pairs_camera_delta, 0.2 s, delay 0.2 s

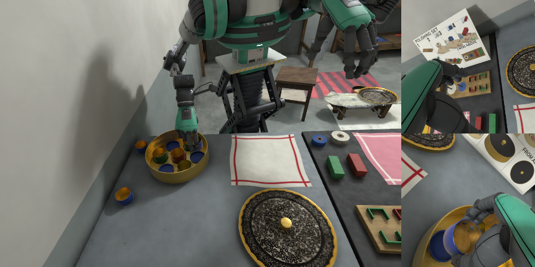R -22 33 737, 12 76 64, 0 65 -76, 47, tips 15 12 125, 24 74 125, 6 73 126, -10 43 56, -22 42 51. L 295 -159 449, 12 76 64, -29 -59 75, 96, tips 15 12 123, 21 -106 124, 4 -106 125, -13 -107 122, -28 -104 102. Base. Camera 586, -12 -76 -64

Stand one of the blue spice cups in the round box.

R: position x=+4 y=+31 z=+26 rotation rx=+0.1 ry=+0.0 rz=+0.0 grip=-15 thumb thumb_x=+0 thumb_y=+13 thumb_z=-1 index index_x=-1 index_y=-7 index_z=-1 middle middle_x=+0 middle_y=-6 middle_z=-1 ring ring_x=+0 ring_y=+0 ring_z=+0 little little_x=+0 little_y=+0 little_z=+0 | L: position x=+0 y=+0 z=+0 | base forward=+0 left=+0 turn_left=+0.0
